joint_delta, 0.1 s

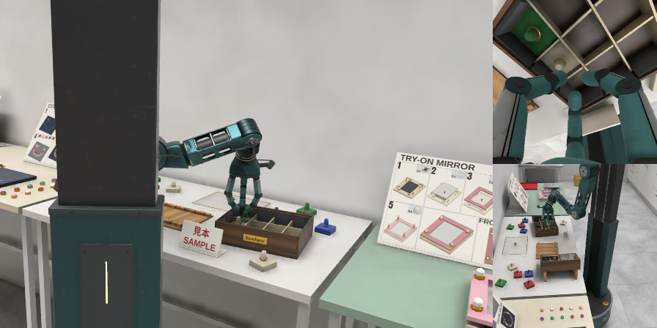R joints 87 6 105 41 -100 111, 170 -335 103, 1 1 -100, -99 11 -1, 23, tips 0 -20 152, 17 10 152, -17 10 152. Torso joints 823. Base. Camera -1128 -170 538, 97 -13 -23, -12 -99 6

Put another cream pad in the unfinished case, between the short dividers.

R573500506499498509500t500500500i501500500m500500500
